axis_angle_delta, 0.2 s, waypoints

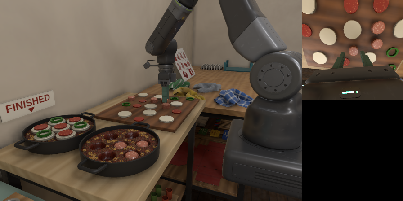R 460 -213 65, 0 1 -100, 22 -98 -1, 49. Base. Camera 140 616 320, 41 -87 -29, -91 -42 -1

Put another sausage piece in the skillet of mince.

position: 0.1 -0.5 -0.5; rotation: -0.98 -0.19 -0.05 0.3
base: 0.0 0.0 0.0
